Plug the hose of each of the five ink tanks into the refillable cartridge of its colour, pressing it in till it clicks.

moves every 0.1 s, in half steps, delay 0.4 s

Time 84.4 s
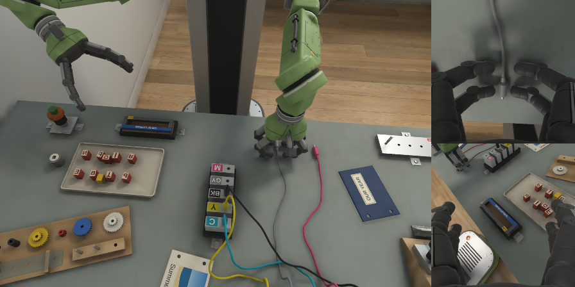C557 R436622366565557449430518431126t518426647i518574647m482574647r482426647e463587436 L543659341501600500400501505020t518519631i518483630m482483630r482517630e559593417

Lt500496500i500505500m500499500r500501500
Lt500496500i500505500m500499499r500501499
Lt500496500i500505500r500501499
Lt500496500i500505500
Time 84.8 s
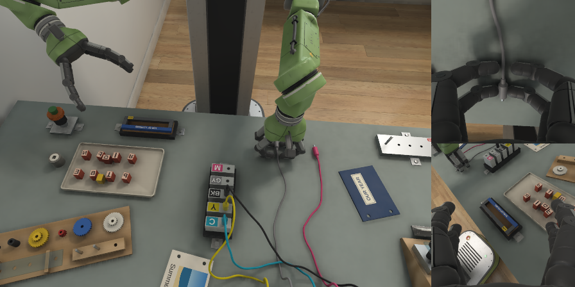C557 R436622366565557449430518431126t518426647i518574647m482574647r482426647e463587436 L543660341501600500400501505009t518515630i518489630m482488631r482513631e559593417

Lt500496500i500505500
Lt500496500i500505500
Lt500495499i500506499
Lt500496496i500507495m500506497r500494497
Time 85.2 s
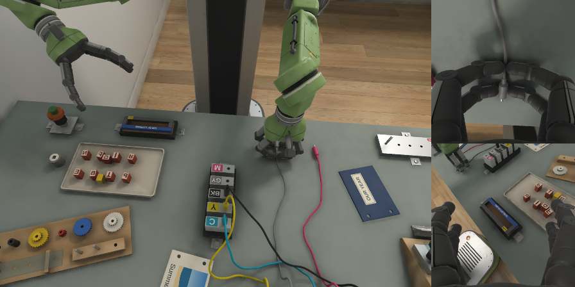C557 R436622366565557449430518431126t518426647i518574647m482574647r482426647e463587436 L543660341501600500400501505000t518510631i518494631m482486630r482514630e559593417

Lt500487490i500520484m500519489r500481489
L501494501496500501500t501479482i500530471m500529478r500471478
L501486501491500502500t501477481i500532468m500530475r500470475
L500474503487502506500i500532469m500529476
